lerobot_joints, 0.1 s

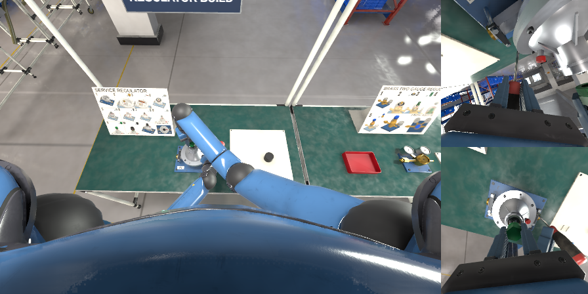R joints -42 33 68 0 -101 -166, 486 151 215, 0 0 -100, 47 -88 0, 29. L joints -38 -14 95 -54 -36 29, 481 42 151, 88 -8 -47, 34 78 52, 25. Torso joints 845. Base. Camera 93 1 942, 45 1 -89, 2 -100 0
{"right_j1.pos": -42.2, "right_j2.pos": 32.7, "right_j3.pos": 68.1, "right_j4.pos": -0.1, "right_j5.pos": -100.6, "right_j6.pos": -166.1, "right_grip.pos": 31, "left_j1.pos": -37.6, "left_j2.pos": -13.9, "left_j3.pos": 95.1, "left_j4.pos": -54.2, "left_j5.pos": -36.1, "left_j6.pos": 28.7, "left_grip.pos": 27, "t1.pos": 845.0, "forward.pos": 0.0, "left.pos": 0.0, "turn_left.pos": 0.0}

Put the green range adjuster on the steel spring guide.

{"right_j1.pos": -42.1, "right_j2.pos": 32.6, "right_j3.pos": 66.8, "right_j4.pos": -0.1, "right_j5.pos": -99.3, "right_j6.pos": -166.1, "right_grip.pos": 0, "left_j1.pos": -37.7, "left_j2.pos": -13.9, "left_j3.pos": 95.1, "left_j4.pos": -54.3, "left_j5.pos": -36.3, "left_j6.pos": 28.7, "left_grip.pos": 0, "t1.pos": 845.0, "forward.pos": 0.1, "left.pos": 0.0, "turn_left.pos": 0.0}
